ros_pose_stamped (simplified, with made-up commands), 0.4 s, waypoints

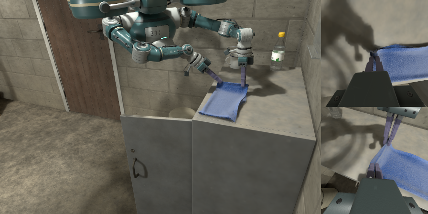R 310 251 953, 35 65 -67, 88 -47 0, 3. L 399 327 953, 8 2 -100, 64 -76 4, 7. Camera 1237 -397 1435, -82 29 -49, 36 93 -7
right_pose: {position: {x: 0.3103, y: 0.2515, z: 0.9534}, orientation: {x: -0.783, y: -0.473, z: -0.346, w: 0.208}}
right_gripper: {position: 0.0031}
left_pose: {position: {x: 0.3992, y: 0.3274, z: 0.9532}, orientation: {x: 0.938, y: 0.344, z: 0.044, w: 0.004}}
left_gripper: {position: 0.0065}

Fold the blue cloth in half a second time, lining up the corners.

right_pose: {position: {x: 0.3125, y: 0.2482, z: 0.9635}, orientation: {x: -0.783, y: -0.473, z: -0.345, w: 0.208}}
right_gripper: {position: 0.0000}
left_pose: {position: {x: 0.4009, y: 0.3246, z: 0.9628}, orientation: {x: 0.938, y: 0.343, z: 0.045, w: 0.005}}
left_gripper: {position: 0.0041}
